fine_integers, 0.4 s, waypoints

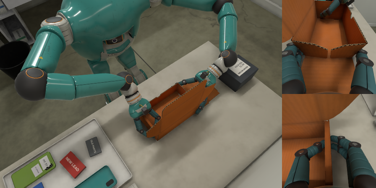R 595 -111 27, 76 3 -65, 4 -100 -1, 6, tips 0 -13 143, 12 10 145, -12 10 146. L 551 92 30, 4 -87 -49, -100 -4 -1, 126, tips 0 77 145, 12 -78 144, -12 -74 146. Base. Camera 820 -270 794, -45 24 -86, 55 84 -5
59453,-11053,2661,-28345,-506,-13054,615,0,-1296,14311,1151,1030,14547,-1152,1028,14569,55091,9183,2979,16056,-15533,9548,12610,0,7678,14468,1151,-7781,14408,-1151,-7357,14621,0,0,0

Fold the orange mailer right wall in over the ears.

59518,-11152,2767,-28713,-525,-12694,0,0,-1004,14216,1152,527,14346,-1152,488,14407,55321,9098,2963,16173,-15432,9577,12039,0,6501,14859,1152,-7619,14469,-1151,-6063,15017,0,-3,0
